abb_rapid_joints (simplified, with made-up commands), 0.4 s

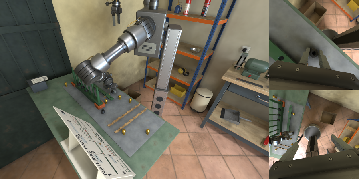R joints 156 17 -125 129 -41 42 -159, 361 -139 506, 0 0 -100, 0 -100 0, 110. L joints 55 49 -112 117 -29 -23 44, 298 190 21, -2 -45 -89, -100 3 0, 30. Torso joints 906. Base. Camera -37 1026 710, 14 -79 -60, -98 -21 6
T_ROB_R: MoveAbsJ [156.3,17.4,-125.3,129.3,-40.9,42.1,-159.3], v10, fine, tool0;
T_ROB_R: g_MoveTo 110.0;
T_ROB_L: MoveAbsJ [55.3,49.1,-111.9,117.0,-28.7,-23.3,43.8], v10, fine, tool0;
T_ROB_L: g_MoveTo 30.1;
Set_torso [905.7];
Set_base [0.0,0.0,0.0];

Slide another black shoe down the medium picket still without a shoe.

T_ROB_L: MoveAbsJ [57.3,50.3,-111.9,119.9,-30.5,-23.7,45.8], v30, fine, tool0;
T_ROB_L: g_MoveTo 0.4;
Set_base [0.1,0.0,0.0];
